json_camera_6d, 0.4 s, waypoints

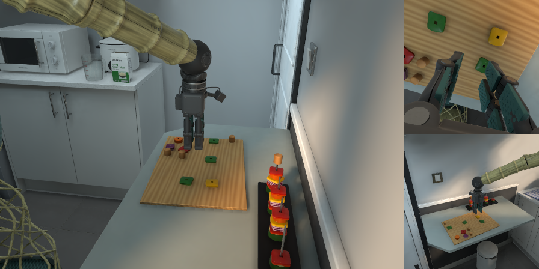R -23 14 898, -1 90 43, -7 43 -90, 36. Camera 525, 1 -90 -43
{"arm": {"position": [-0.023, 0.014, 0.898], "rotation": [0.997, 0.042, -0.061, -0.073, 0.428, -0.901], "gripper": 0.036}}

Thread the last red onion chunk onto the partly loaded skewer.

{"arm": {"position": [-0.091, 0.005, 1.034], "rotation": [0.999, 0.028, -0.038, -0.046, 0.428, -0.902], "gripper": 0.036}}
